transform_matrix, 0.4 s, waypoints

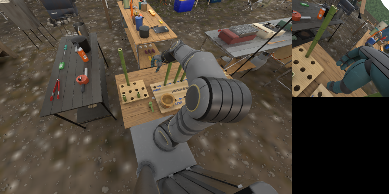R 451 -59 379, 4 16 -99, 98 16 6, 40, tips 13 13 104, 18 66 106, 3 66 105. Base. Head -17 59. Camera 4 139 817, 50 -15 -85, -29 -96 0
matrix: -0.172 0.984 0.036 0.451 0.973 0.165 0.159 -0.059 0.150 0.063 -0.987 0.379; gripper: 0.040; thumb: 0.013 0.013 0.104; index: 0.018 0.066 0.106; middle: 0.003 0.066 0.105
base: 0.000 0.000 0.000
head: -0.299 1.026

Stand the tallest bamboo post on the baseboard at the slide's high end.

matrix: 0.129 0.989 0.072 0.565 0.953 -0.144 0.265 0.043 0.273 0.035 -0.961 0.436
head: -0.296 1.027
